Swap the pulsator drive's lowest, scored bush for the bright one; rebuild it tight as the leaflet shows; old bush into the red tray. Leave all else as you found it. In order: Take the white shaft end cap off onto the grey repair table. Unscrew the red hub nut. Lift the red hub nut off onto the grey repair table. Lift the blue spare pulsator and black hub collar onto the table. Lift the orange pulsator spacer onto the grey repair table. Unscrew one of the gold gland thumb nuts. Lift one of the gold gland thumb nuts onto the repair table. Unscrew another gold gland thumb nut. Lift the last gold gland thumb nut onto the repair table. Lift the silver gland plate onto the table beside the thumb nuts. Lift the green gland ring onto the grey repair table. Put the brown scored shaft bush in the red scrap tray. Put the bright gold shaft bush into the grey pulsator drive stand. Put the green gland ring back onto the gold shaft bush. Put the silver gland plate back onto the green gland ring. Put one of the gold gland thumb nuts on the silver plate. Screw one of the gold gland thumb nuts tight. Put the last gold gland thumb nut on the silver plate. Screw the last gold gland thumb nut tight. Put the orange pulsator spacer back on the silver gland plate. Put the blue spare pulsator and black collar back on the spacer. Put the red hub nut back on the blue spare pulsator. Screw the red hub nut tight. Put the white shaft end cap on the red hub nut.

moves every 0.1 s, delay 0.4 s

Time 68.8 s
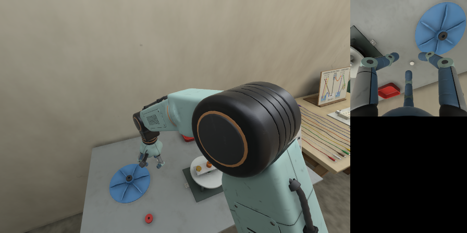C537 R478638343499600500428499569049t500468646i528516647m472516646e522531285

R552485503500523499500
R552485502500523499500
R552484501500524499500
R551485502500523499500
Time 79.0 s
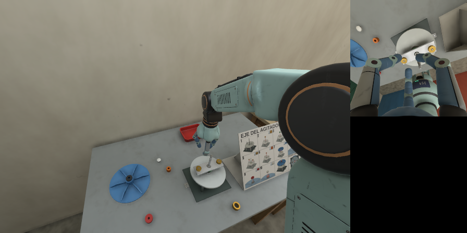C537 R536625352499600500578501437035t500475646i523513646m478512647e546521277

R511541500500507499500
R503542500
R501535500
R500524500
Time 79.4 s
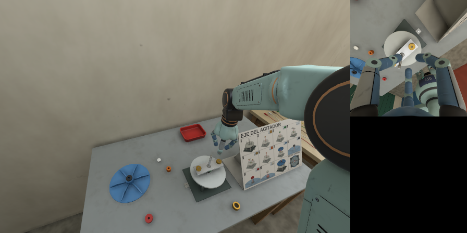C537 R552625351499600500555500417035t500475646i523513646m478512647e551519274

R500516499
R500507499
R500503500
hold
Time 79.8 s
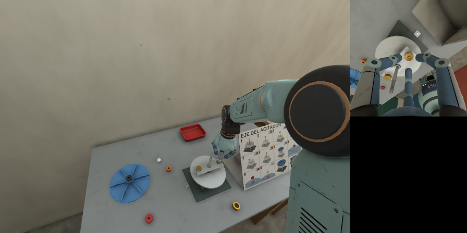C537 R554641350500600500552500414035t500475646i523513646m478512647e552523282

hold
hold
Rt500505500i496498500m505497500
hold
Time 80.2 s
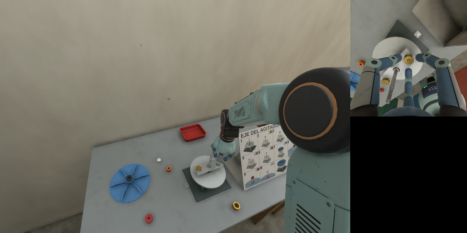C537 R554644350500600500552500415035t500475646i523513646m478512647e552525284

Rt500505500i496498500m505497500
Rt500505500i496498500m505497500
Rt500505500i496498500m505497500
Rt500505500i496497500m505497500
Rt500505500i496497500m505497499
Rt500505500i496497500m505497499
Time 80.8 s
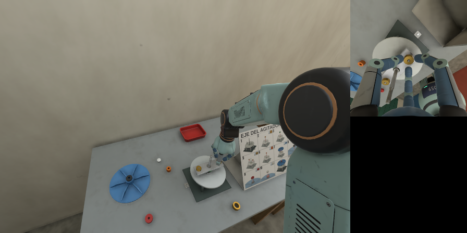C537 R554644350500600500552500415026t500479646i519511646m482510647e552525284

Rt500505500i496498500m505497500
Rt500505500i495498500m504498500
Rt500505500i495498500m504498500
Rt500505500i495497500m505498500
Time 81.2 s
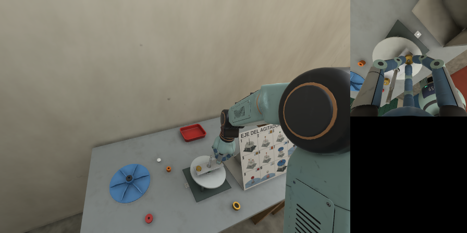C537 R554644350500600500552500415014t500486646i515508647m488507647e552525284

Rt500504500i495497500m504498500
Ri495497499
R500500500500502501500t500505498i495497498m506496497
R500500500500505501500t500506497i494496496m507495496
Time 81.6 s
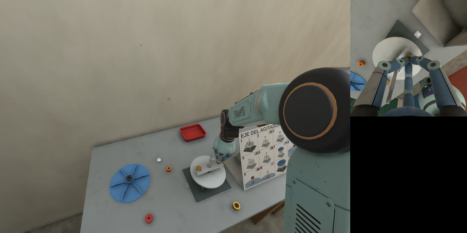C537 R554644350500600500552500415003t500492647i510506647m493504647e552525284

R500503500500505500500
R500508500500503500500
R500509500500488500500
R500509501500465499500t500507497i493496496m508494496
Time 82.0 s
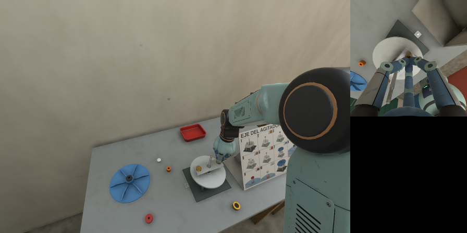C537 R554644350500600500551500414000t500493648i507505648m494504648e552525284

R500509501499449499500t500508496i491495495m509494495
R501509501499443499500
R501509501500442500500
R501509501500443500500
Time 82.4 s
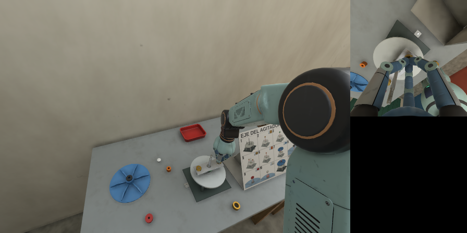C537 R554645351500600500553501415000t500494647i507504647m495504647e552525285

R501509501500442499500
R501509501499442499500
R501509501499443499500
R501509501500442499500
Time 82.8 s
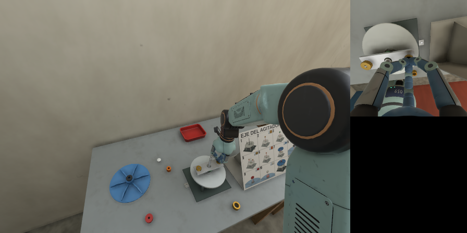C537 R554644351500600500598500478000t500494647i507504647m494504647e552525285

R501509501500442500500
R501509502500442500500
R501509502500443499500
R501509502500442499500
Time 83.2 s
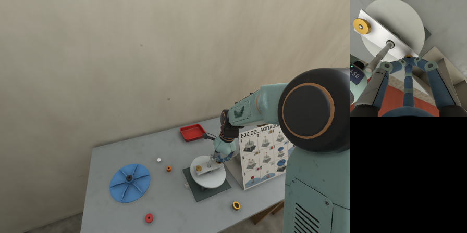C537 R554644351500600500581500559000t500494647i507504647m494503647e552525285

R501509502500443499500
R500509502500443499500
R500509502500442499500
R500509502499442500500
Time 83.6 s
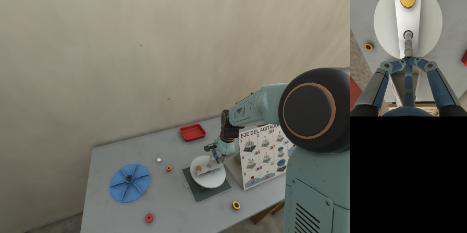C537 R554644351500600500508500600000t500494647i507504647m494503647e552525285

R500509502499441500500
R500509502500443500500
R500509502500442500500
R500509502500443499500
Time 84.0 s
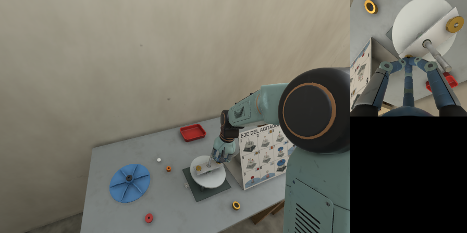C537 R554644350500600500431500573000t500494647i507504647m494503647e552525285

R499509502500442499500
R499509501500442500500
R500506501500455500500
R500502501500477500500
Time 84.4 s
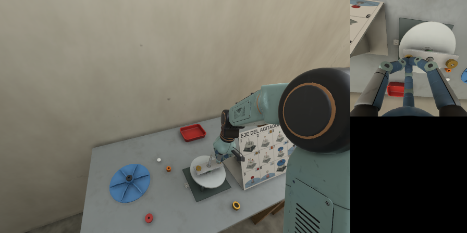C537 R554644351500600500400500496000t500494647i507504647m494503647e552525285

R499499501
hold
hold
hold
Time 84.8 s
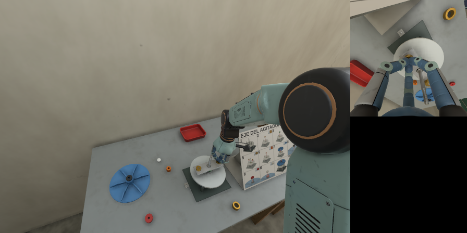C537 R554644351500600500432500426000t500494647i507504647m495504647e552525285

R500500500500523500500
R500500500500547500500
R500500500500556500500
R500500500500556501500
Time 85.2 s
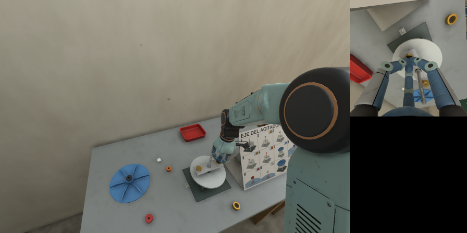C537 R554644350500600500437500423000t500494647i507504647m494504648e552524284

R500501500500557501500t500505497i495497497m507495496
R501501500500557500500t500505497
R500500500500557500500m506496496
R500500500500556501500
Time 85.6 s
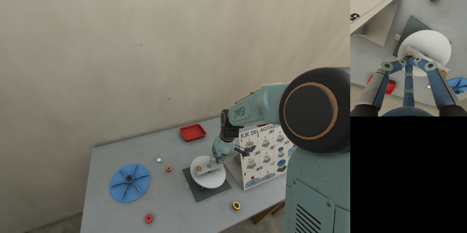C537 R554644350500600500402500478000t500494647i507504647m494504648e552524284

R500500500500556501500t500505498
R500500500500556500500m506496497
R500500500500557500500
R500500500501557501500
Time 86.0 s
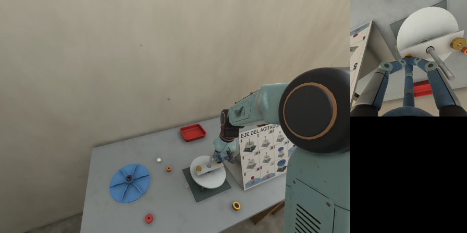C537 R554644350500600500419500559000t500493647i507504647m494504647e552525284

R500500500501557501500t500504497
R500500499500557500500m506497496
R500501500500557500500
R500501500500556501500m506497497
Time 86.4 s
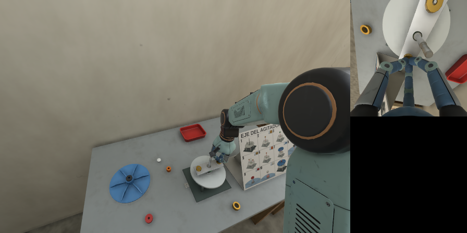C537 R554644350500600500491500600000t500493647i507504647m494504648e552525284

R500500500500557501500
R500500500500557500500t500504498
R500500500501557500500
R500500500501557500500
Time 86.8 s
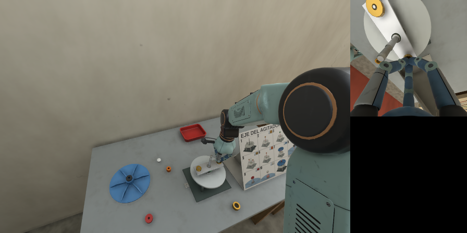C537 R554644350500600500569500572000t500493647i507504647m494504647e552525284

R500500500500557501500
R500500500500557501500
R500500500500557500500
R500501500500549500500
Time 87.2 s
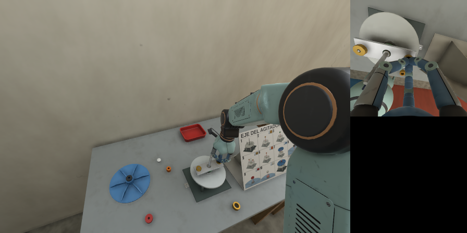C537 R554644350500600500600500496000t500493647i507504647m494504647e552525284

R500505500500509500500
R500508500500467500500m505497497
R500509500500447499500m505498497
R500508501500442499500t500506497i494496496m507497496
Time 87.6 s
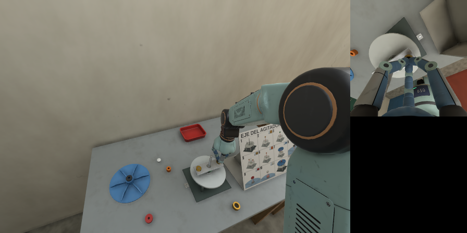C537 R554644350500600500564500423000t500493647i507504647m494504647e552525284

R501508500499442500500t500507497i492495496m508496496
R501508500499441500500m509495496
R501508501500442499500
R501508501500441499500t500507497
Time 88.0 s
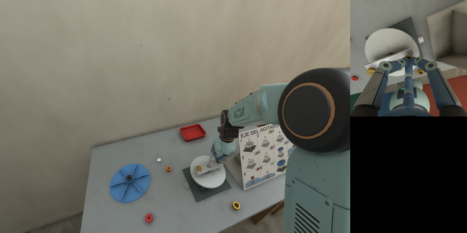C537 R554645351500600500590500457000t500493646i507504646m494504646e552525285

R501508501499442499500t500508497
R501508501499442499500
R501508501500442500500m510495496
R501508501500442500500
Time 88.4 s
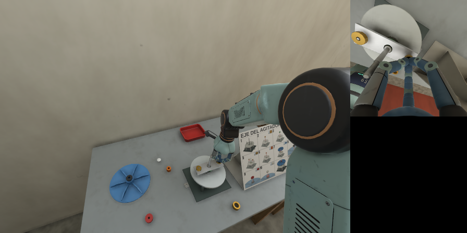C537 R554644351500600500592500540000t500493646i506503646m494503647e552525285

R501509502500442499500
R501509502500442499500m509495495
R501509502500442499500
R501509502500441499500
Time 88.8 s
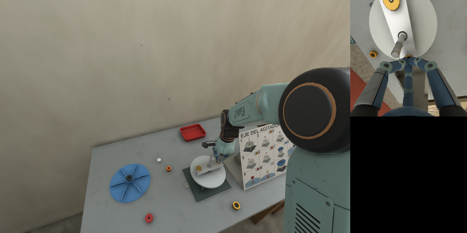C537 R554644350499600500530500595000t500493647i507503647m494503647e552525285

R500509502500441500500
R500509502499441500500
R500509502499441499500
R500509502500442499500
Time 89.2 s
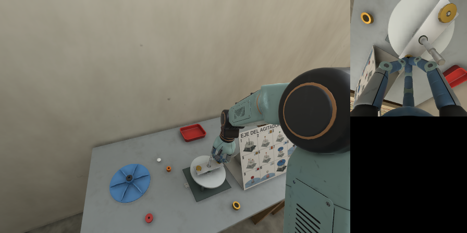C537 R554644350500600500448500586000t500493647i507503647m495503647e552525285

R500509502500441500500m509495495
R500509502500442500500
R499509502500442500500
R499508501500446499500
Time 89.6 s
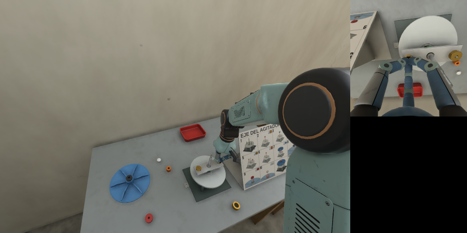C537 R554644350500600500401500517000t500493647i507503647m495503647e552525285

R499504501500465499500
R499500501
R500499501
hold
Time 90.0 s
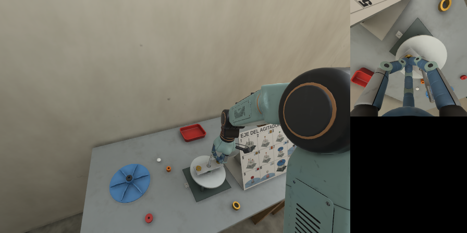C537 R554644351500600500422500437000t500493647i507504647m495503647e552525285

R500500499
hold
R500500500500503500500
R500500500500523501500
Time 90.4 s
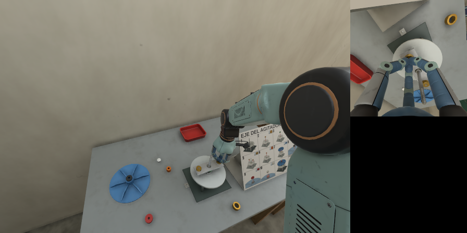C537 R554644350500600500436500423000t500493647i507504647m495504647e552524284

R500500500500545501500
R500500500500555500500t500506498i495497497m506496497
R500501500500557500500
R500501500500556501500t500505497
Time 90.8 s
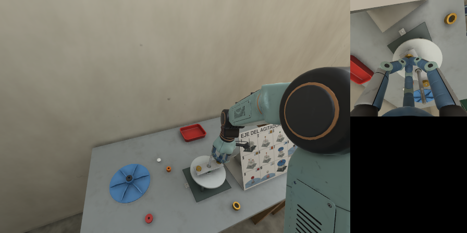C537 R554644350500600500432500427000t500493647i507504647m495504647e552524284

R500500500500557501500t500505497
R500500500500558501500m506496496
R500500500500557500500
R500500500500557500500
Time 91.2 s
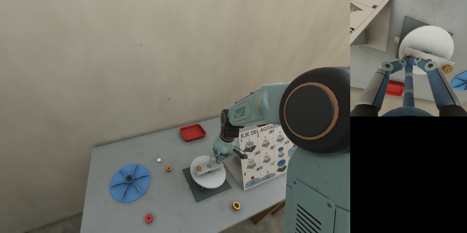C537 R554644350500600500400500498000t500494648i507504647m494504648e552524284

R500500500500557501500t500504497
R500500500501557501500
R500500500500557500500m506497497
R500500500500557500500
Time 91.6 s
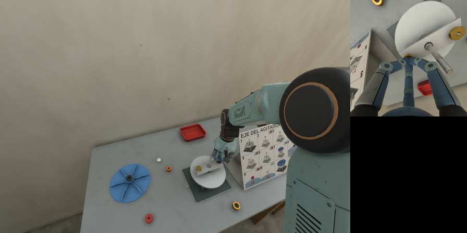C537 R554644350500600500433500575000t500493647i507504647m494504647e552524284

R500501500500557501500
R500501500501557501500
R500500500500557500500
R500500500500557500500
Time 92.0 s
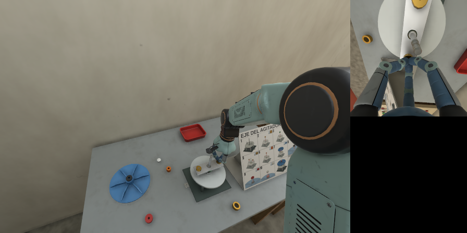C537 R554644350500600500512500599000t500493647i507504647m494504647e552524284

R500500500500556500500t500504498
R500500500501556501500
R500500500501557501500
R500500500500558500500
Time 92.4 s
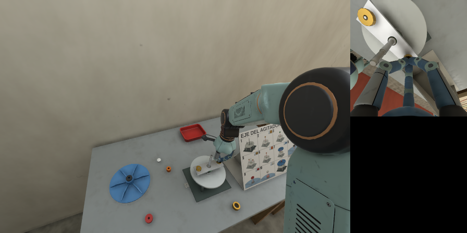C537 R554644350500600500583500556000t500493647i507504647m494504647e552525284

R500500500500557500500m505497497
R500500500500557500500i495497497
R500501500500549500500
R500505500500510500500m505498497
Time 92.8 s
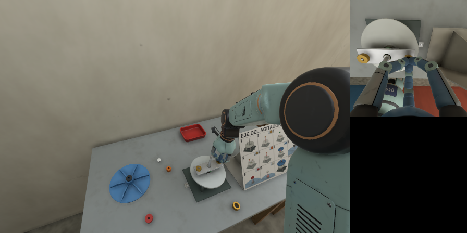C537 R554644350500600500597500475000t500493647i507504647m494504647e552524284

R500508500500467500500
R500508500500446500500
R500508500500442500500t500506497i493495496m508496496
R501508500499443499500t500507497
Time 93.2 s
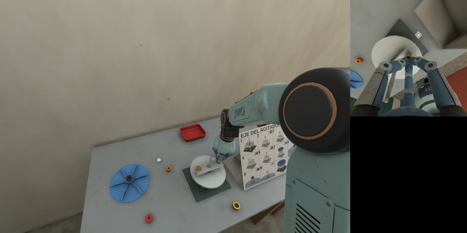C537 R554644350500600500556500417000t500493647i507504647m494504647e552525284

R501508500499441499500m509495496
R501508500499441499500i492496496
R501508501500442500500
R501508501500443500500t500508497
